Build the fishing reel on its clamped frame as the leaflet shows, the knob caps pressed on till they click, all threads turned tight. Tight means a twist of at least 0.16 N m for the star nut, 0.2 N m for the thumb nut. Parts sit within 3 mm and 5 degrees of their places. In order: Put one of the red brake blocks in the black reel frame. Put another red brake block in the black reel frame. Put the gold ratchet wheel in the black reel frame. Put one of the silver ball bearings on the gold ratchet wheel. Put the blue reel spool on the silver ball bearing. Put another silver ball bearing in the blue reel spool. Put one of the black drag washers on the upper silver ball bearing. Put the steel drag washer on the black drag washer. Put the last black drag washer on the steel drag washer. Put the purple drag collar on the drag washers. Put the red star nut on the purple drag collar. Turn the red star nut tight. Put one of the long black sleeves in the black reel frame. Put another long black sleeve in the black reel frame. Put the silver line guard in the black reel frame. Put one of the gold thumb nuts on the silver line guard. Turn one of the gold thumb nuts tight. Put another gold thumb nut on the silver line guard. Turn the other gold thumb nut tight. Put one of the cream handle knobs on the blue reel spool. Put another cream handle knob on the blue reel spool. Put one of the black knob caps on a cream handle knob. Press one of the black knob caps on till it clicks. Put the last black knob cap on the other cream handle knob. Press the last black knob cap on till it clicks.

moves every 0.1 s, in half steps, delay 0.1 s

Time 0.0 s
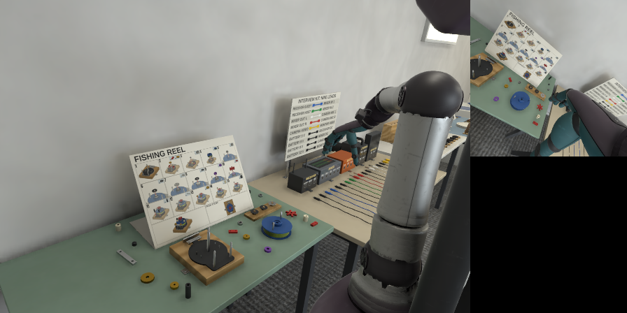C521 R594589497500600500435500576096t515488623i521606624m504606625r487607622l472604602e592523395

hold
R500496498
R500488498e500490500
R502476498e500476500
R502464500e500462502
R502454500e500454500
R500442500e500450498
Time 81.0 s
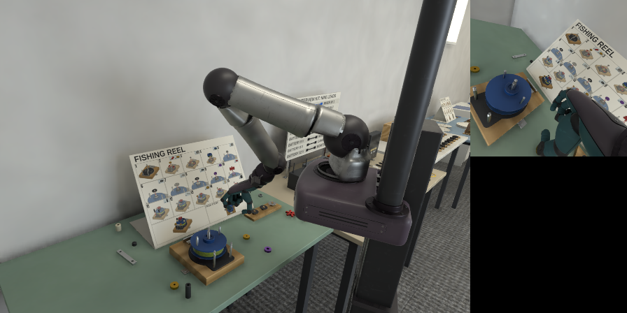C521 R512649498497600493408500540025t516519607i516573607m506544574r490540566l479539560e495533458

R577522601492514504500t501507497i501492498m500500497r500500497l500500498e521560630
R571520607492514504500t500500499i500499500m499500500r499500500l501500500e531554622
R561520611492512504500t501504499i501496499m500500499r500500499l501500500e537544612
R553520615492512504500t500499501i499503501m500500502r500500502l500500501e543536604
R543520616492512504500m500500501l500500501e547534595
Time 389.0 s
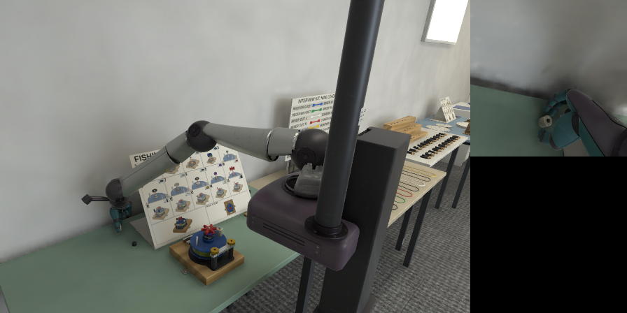C521 R396679512500600500469500595034t515523625i524571625m506571625r490540566l479539559e480574484

Rt500505500i500495500m500495500
Rt500505500i500495500m500495500
Rt500504500i500495500m500495500
Rt500504500i500495500m500494500
Ri500495500m500497500
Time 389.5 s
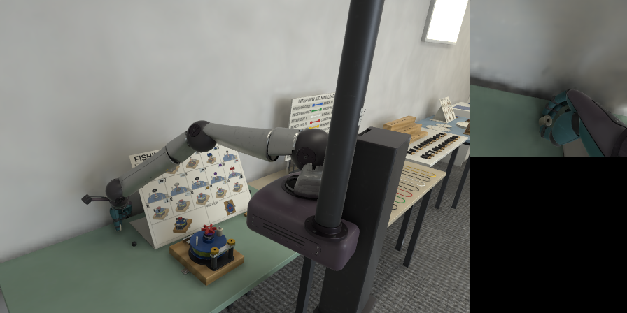C521 R396678512500600500469500595017t515531625i524562625m506563626r490540566l479539559e480574484

Rt500500499i500495500m500500499
Rt500505499i499499500m500497499
Rt500510498i499498499m500495498r500500498l500500499
Rt501509498i499499499r500500497l500500497
Rt501509497i500497498m500495498r500500497
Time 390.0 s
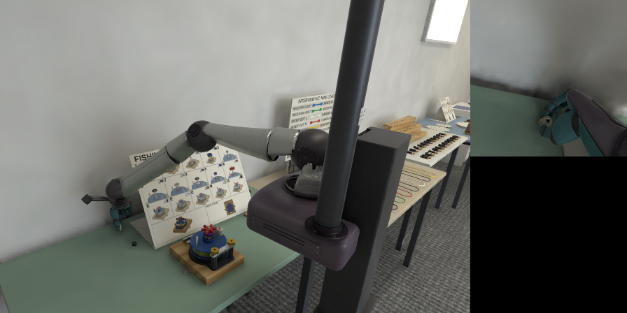C521 R396678512500600500469500595014t515532625i524560626m506561626r490540565l479539559e480574484

Rr500500497l501501497
R502496500i499496499r500500497
R502484498t500509498m500494498r500500497l501501498
R500470496r500500497l500500498
R494458486l500500498
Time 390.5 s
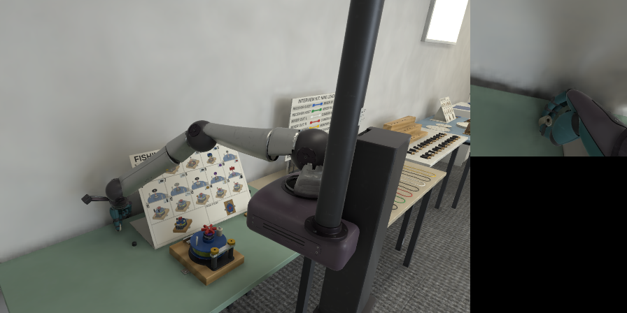C521 R396678512500600500469500595014t516532624i524560625m506561626r490540561l479540555e480574484

R488454476t500510497r500501497l500500498
R482454466l500501498
R484458460
R501456452500496500500i499495498r500501499l500501499
R525452444500492500500t500510497
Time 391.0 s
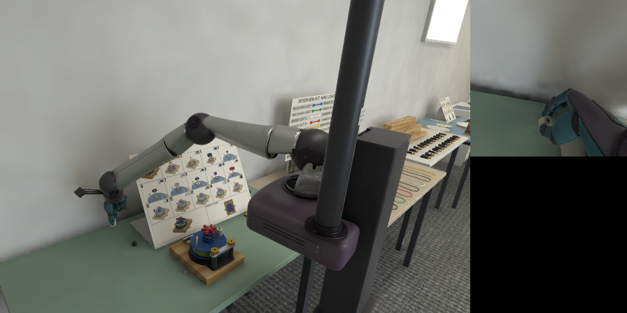C521 R393668505500600500469500595014t515532624i524560625m506561626r490541557l478541551e479566482

R549452429500488500500t500511497m500493497r500501499
R565458415498488500500t501511497r499501499
R573466401498486498500t501512497r499502499
R575472397500486498500
R577476395500486498500
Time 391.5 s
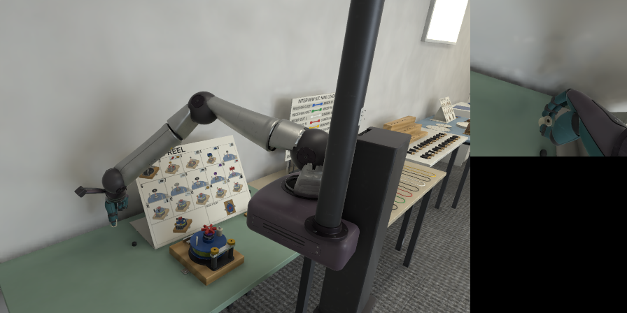C521 R402660490499600500461500592014t515532624i523560625m506561626r490542556l478542551e481550484

R577480395500486500500
R577480397498486500500e506454482
R579478397498486500500e504462480
R585476403498486498500
R593476411500486498500
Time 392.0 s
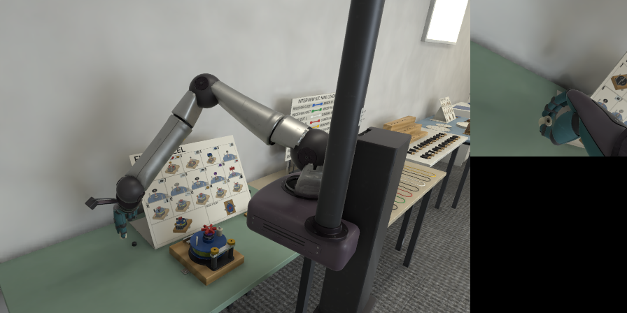C521 R418655467499600500451500587014t515532625i523560625m506561626r490543556l478542551e483538479

R603472427500486500500
R611470447500486500500
R618468475500486500500
R622468501500486498500e542448518
R622468525500488498500e554448533
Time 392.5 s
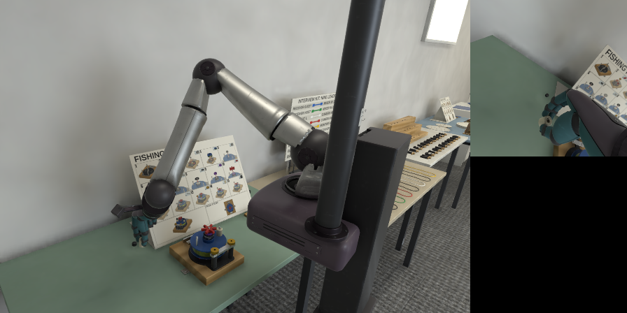C521 R441649451499600500442499582014t515532625i523560625m506561626r490543556l478542551e486527476

R620468543500488498500e562448539
R613472553500486500500
R607478557500486500500
R595488551498488498500
R582496543498492498500
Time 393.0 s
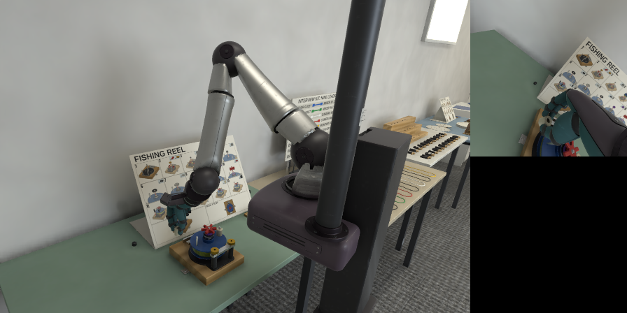C521 R468642461499600500433499574014t515532625i523560625m506561626r490543556l478542551e502514485

R558510531500494498500
R534520518500496500500
R516520508
hold
hold
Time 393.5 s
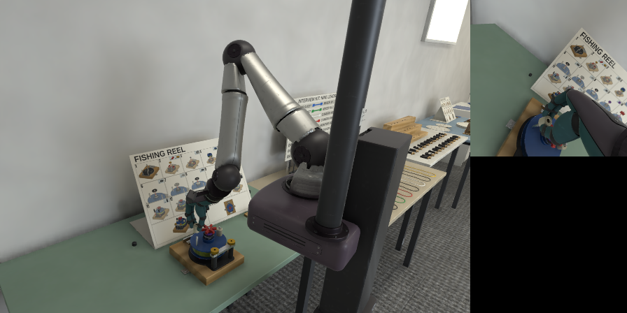C521 R478645466500600499430501572014t515532625i523560625m506561626r490543556l478542551e505515490

hold
hold
hold
hold
hold
R502500500
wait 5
R502500500502500498500i500496499m499492497
R502502500504500494500
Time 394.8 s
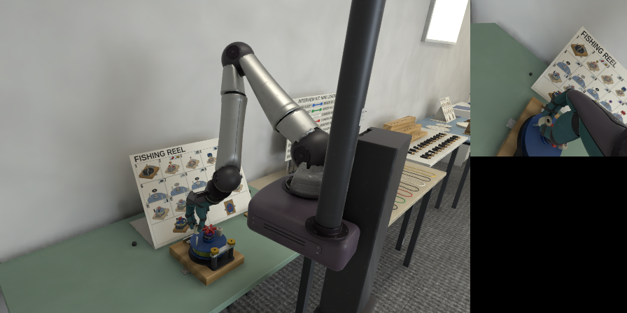C521 R478645466500600500430500572014t515532625i523560625m506561626r490543556l478542551e504516490

R500506500504500494500
R500510500
R502512500502500498500
R502512500e492518510
R502512500e492518510
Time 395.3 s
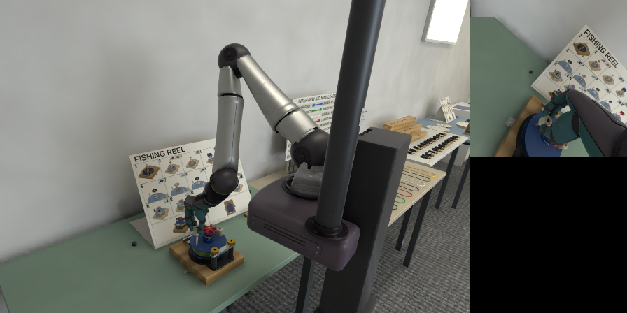C521 R478647466504600502430501572013t515532625i524560625m506561626r490543556l478542551e502517489

R502512500
R504514500
R504512500
R502512500
R502512500
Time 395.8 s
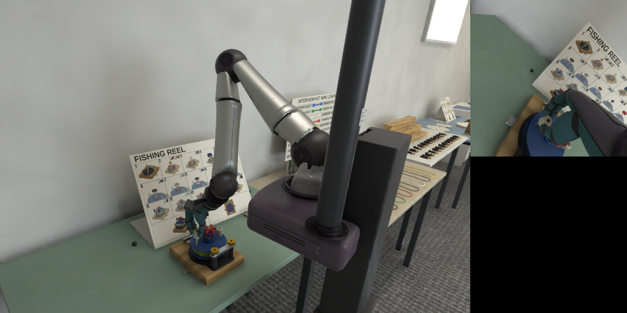C521 R478651466504600502430501572013t515532625i524560625m506561626r490543556l478542551e500522490

R502514500
R502514500
R502514500
R502512500
R502512500
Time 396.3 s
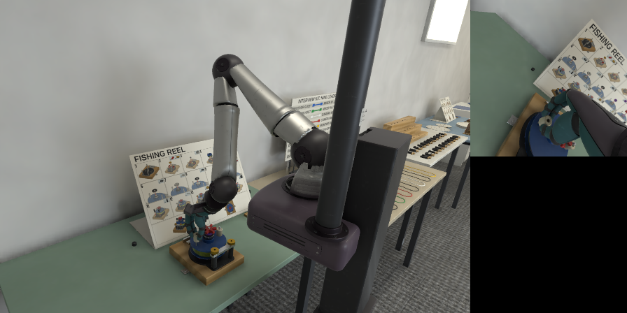C521 R478654467504600502430501572013t515532625i524560625m506561626r490543556l478542551e498525491

R504512500
R504514500
R502514500
R502514500
R502512500
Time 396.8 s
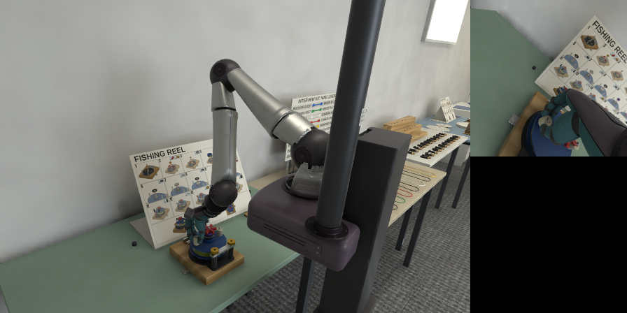C521 R478657466504600502430501572013t515532625i524560625m506561626r490543556l478542551e496529492

R502508500
hold
hold
Rt501511497m500494497
Rt500505499i500498500m500497499
Rt500499500i500501500m500501500
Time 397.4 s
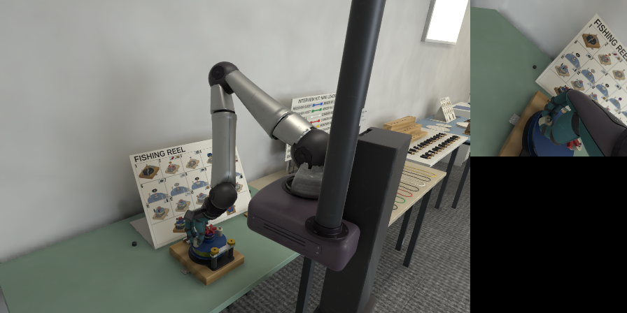C521 R478658467504600502430501572013t515532625i524560625m506561626r490543556l478542551e495531492

Rt500497500i500503500m500503500
Rt500496500i500505500m500504500
Rt500493500i500508500m500508500r500499502l500499501
Rt500495500m500506500r500498506l500499503
Rr500499504
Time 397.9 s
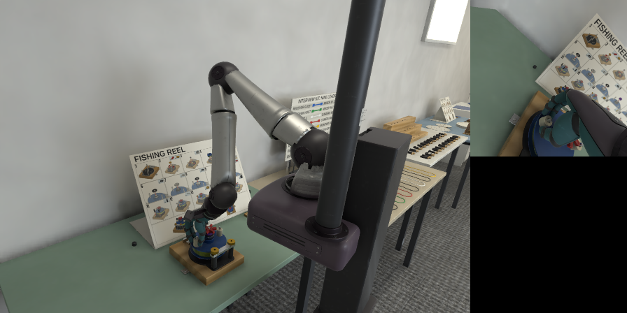C521 R478658466504600502430501572027t515526625i524567625m506568626r490542557l478541552e495531492

R504496500t500498499i499502500m501502499r501497504l501499505
R504474500t500499500r501498504
R506448504t500499500l500500503
R518426518i500501500r500500502l500500502e562414497
R536422538500502500500r499500502
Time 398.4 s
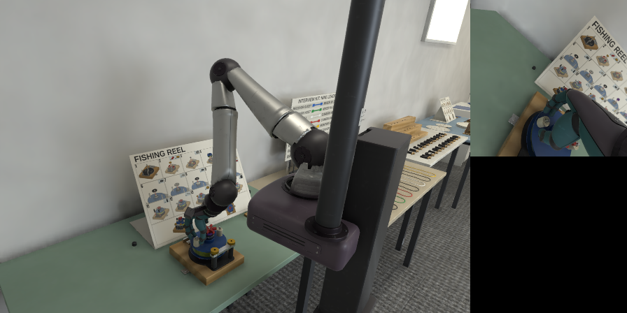C521 R478654467504600502430501572032t515523624i524570625m507571625r491539564l478540557e497526491

R555438565r499501502l501499502
R571460583498504502500
R579482593
R583496595e605482549
R585506597500502500500e607492551
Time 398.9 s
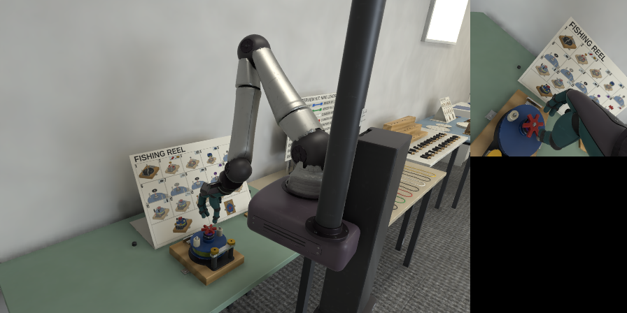C521 R491642482503600501432501573033t515523624i524570625m507571625r490540566l479539560e523509497

R585510597500504500500e609498547
R585512595
R583512595500504502500
R583512595
R583512595
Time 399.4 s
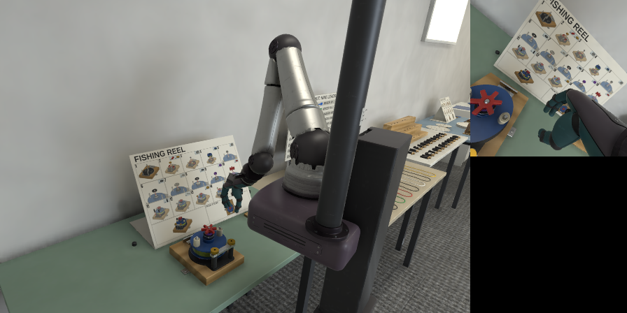C521 R509645504503600501433501575033t515523624i524570625m507571625r490540566l479539560e547509505

R583512595500504500500
R583512595
R583512595500504500500e606514501
R583512595e610520497
R583512595500504502500e608526495
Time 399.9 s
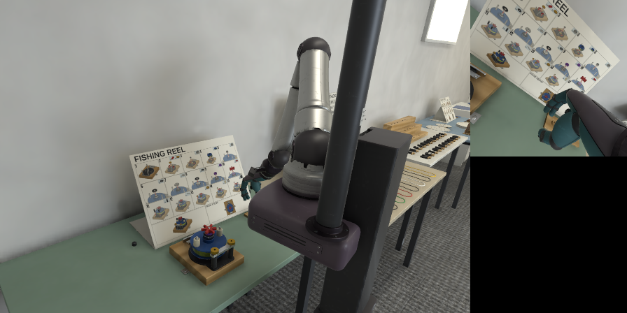C521 R528648525502600500435501576033t515523624i524570625m507571625r490540566l479539560e570511506

R583512595e604530491
R581512595e606538489
R581512595502504500500e610548485
R575514597e612560483
R569516601500504502500e608574483
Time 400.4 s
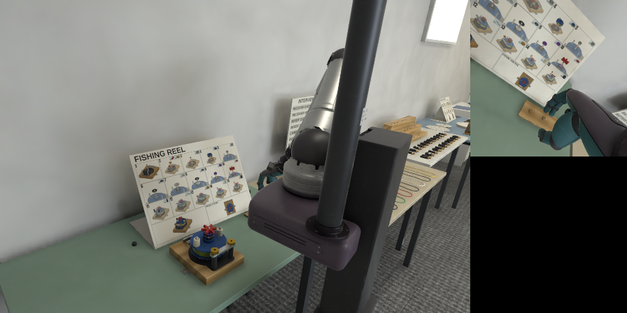C521 R546651547502600500437501577033t515523624i524570625m507571625r490540566l479539560e594520503

R555518609
R539522614500504502500
R513526616
R489530616502504500500
R461532610
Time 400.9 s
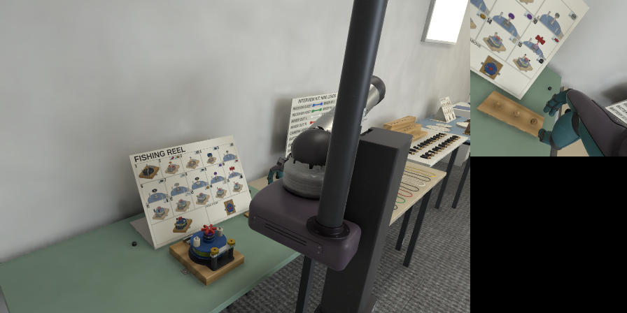C521 R555656571501600499439501579033t515523624i524570625m507571625r490540566l479539560e609542504

R439532601502504500500
R425532593
R417532587
R417534581502502500500
R421536575502504500500
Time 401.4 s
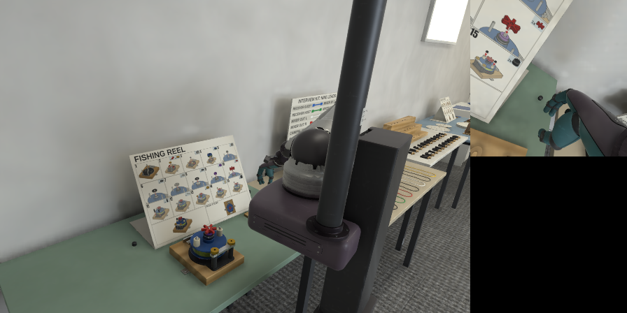C521 R542664594500600499440501580033t515523624i524570625m507571625r490540566l479539560e595557517

R431536563
R445536549502502502500
R464536532
R480534518
R492522506
